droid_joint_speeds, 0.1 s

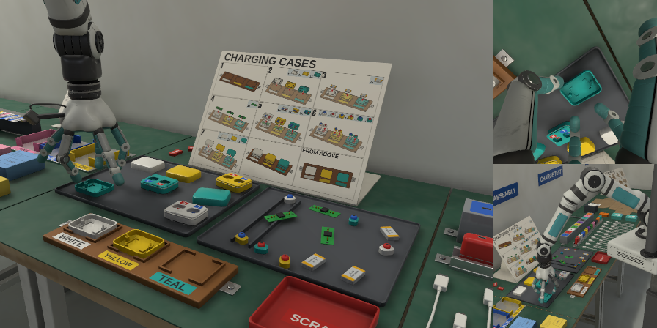R joints -53 52 98 0 31 31, 386 433 54, 0 -1 -100, 93 37 0, 66, tips 0 -41 147, 112 -36 129, 24 34 147, -24 33 147, -111 -36 131. Torso joints 781. Base. Camera 136 -395 370, 57 74 -35, 79 -61 2

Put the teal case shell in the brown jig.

[-0.02, 0.10, -0.14, 0.00, 0.04, 0.02, 0.58, 0.000, 0.000, 0.000, 0.000, 0.000, 0.000, 0.000, 0.000, 0.000, 0.000, 0.000, 0.000, 0.000, 0.000, 0.000, 0.000, 0.000, 0.000, 0.00]
